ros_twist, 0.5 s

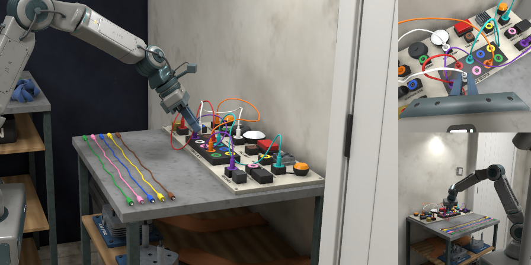R 647 153 76, 56 -16 -81, -26 -96 1, 11. Base. Camera 315 -1588 606, 18 94 -29, 98 -19 2

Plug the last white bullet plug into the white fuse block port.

twist: {linear: {x: 0.001, y: 0.000, z: -0.001}, angular: {x: 0.00, y: 0.00, z: 0.00}}
gripper: {position: 0.000}
cmd_vel: {linear: {x: 0.000, y: 0.000}, angular: {z: 0.000}}
